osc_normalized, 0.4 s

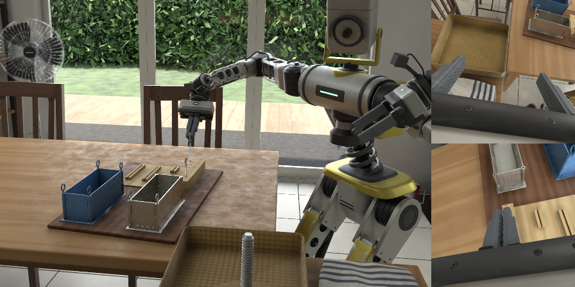R 378 -348 186, 50 53 -68, 73 -68 1, 3. L 339 357 367, 63 -48 -62, -63 -77 -4, 110. Base. Camera 1099 1088 635, -47 -83 -29, -87 49 1

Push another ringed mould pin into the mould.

[0.193, 0.341, 0.247, 0.000, 0.000, 0.000, 0.99, 0.000, 0.000, 0.000, 0.000, 0.000, 0.000, -1.00, 0.000, 0.000, 0.000]
